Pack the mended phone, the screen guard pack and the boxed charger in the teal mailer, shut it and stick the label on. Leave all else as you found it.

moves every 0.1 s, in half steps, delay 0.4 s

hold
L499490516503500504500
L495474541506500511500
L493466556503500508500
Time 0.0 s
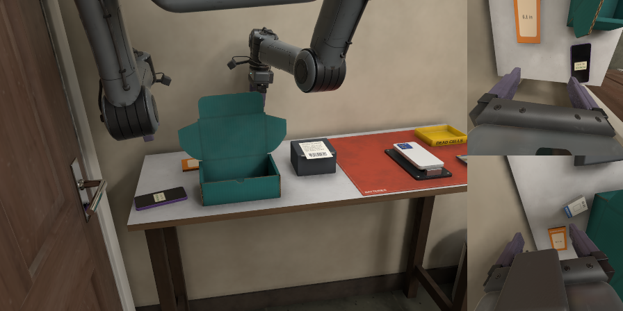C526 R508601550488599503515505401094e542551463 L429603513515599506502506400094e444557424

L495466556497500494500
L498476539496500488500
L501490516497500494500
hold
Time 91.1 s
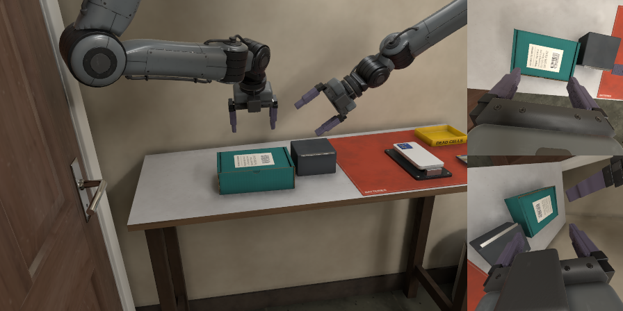C526 R542597503418557496443418497094e656511482 L504594489499594534600500505094e435527417

hold
hold
hold
hold
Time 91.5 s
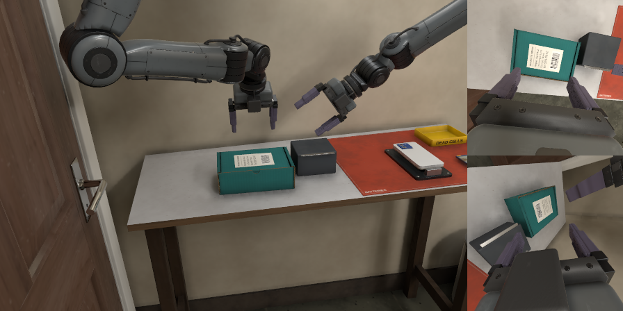C526 R542597503418557496443418497094e656511482 L504594489499594534600500505094e435527417

hold
hold
hold
hold
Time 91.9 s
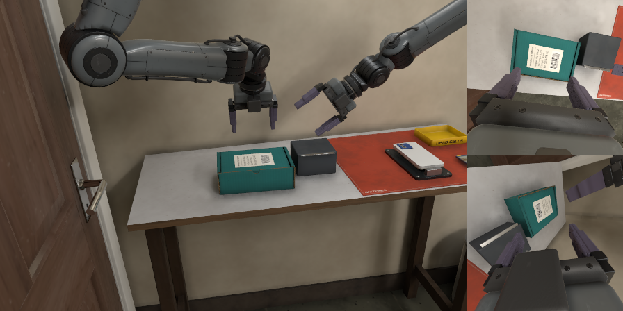C526 R542597503418557496443418497094e655511482 L504594489499594534600500505094e435527417

done
